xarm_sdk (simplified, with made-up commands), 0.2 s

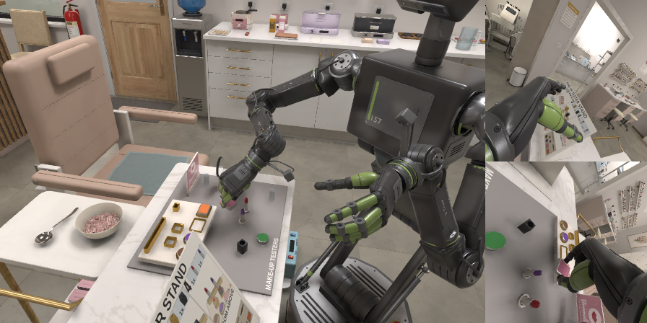R 477 -218 96, 14 -35 -93, 97 25 4, 16, tips 15 25 124, 15 68 125, 7 45 63, -10 43 56, -22 42 51. L 506 151 379, 79 -54 -29, -60 -78 -17, 96, tips 15 12 123, 21 -106 124, 4 -106 125, -13 -107 122, -28 -104 102. Base. Camera 860 415 738, -47 -69 -56, -84 55 2
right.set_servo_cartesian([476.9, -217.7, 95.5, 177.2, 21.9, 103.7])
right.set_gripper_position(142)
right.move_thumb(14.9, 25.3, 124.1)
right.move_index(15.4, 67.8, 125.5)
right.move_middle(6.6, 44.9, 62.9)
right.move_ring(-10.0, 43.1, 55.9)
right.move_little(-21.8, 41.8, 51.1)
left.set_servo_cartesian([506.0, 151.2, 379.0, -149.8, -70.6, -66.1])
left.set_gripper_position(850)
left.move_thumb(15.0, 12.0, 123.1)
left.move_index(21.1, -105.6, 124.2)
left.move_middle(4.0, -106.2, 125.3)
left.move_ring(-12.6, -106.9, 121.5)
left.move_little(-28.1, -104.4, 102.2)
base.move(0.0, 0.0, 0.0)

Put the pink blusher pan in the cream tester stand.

right.set_servo_cartesian([492.8, -220.6, 94.1, 177.4, 22.0, 94.8])
right.set_gripper_position(12)
right.move_thumb(14.9, 31.6, 123.1)
right.move_index(15.4, 61.3, 124.5)
right.move_middle(6.6, 44.9, 64.4)
right.move_ring(-10.0, 42.6, 56.9)
right.move_little(-21.2, 41.0, 51.8)
left.set_servo_cartesian([506.0, 151.0, 379.3, -149.6, -70.6, -66.4])
base.move(0.0, 0.2, 0.0)
